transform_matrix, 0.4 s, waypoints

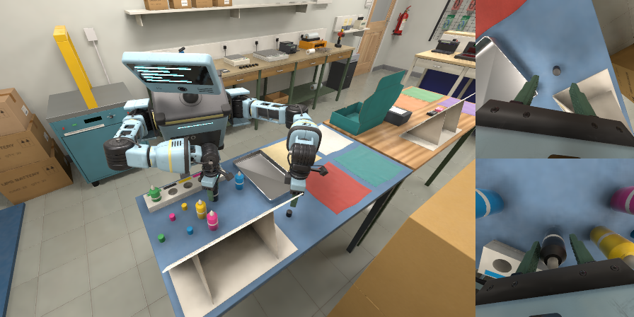R 459 14 46, -1 0 -100, 86 -51 -1, 56. L 629 298 108, 0 0 -100, 87 -49 0, 60. Base. Camera 1089 -61 740, -75 22 -63, 29 96 -1
right matrix: 0.508 0.861 -0.009 0.459 0.861 -0.508 -0.004 0.014 -0.008 -0.006 -1.000 0.046; gripper: 0.056
left matrix: 0.486 0.874 0.004 0.629 0.874 -0.486 0.001 0.298 0.003 0.003 -1.000 0.108; gripper: 0.060
base: 0.000 0.000 0.000

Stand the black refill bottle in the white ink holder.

right matrix: 0.505 0.863 -0.009 0.459 0.863 -0.505 -0.004 0.014 -0.008 -0.006 -1.000 0.046; gripper: 0.044
